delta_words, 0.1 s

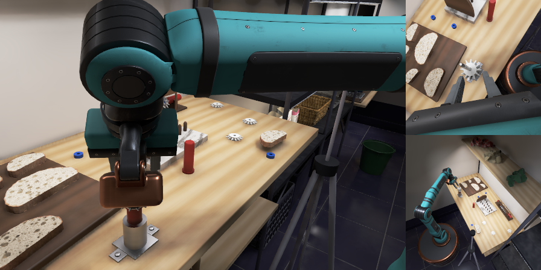R -86 259 416, -7 88 47, 99 0 16, 42. Base. Camera 430, 3 42 91, 100 -6 0

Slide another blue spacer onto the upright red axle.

R right 44 up 8 away 2 tipaway 0 B500500500
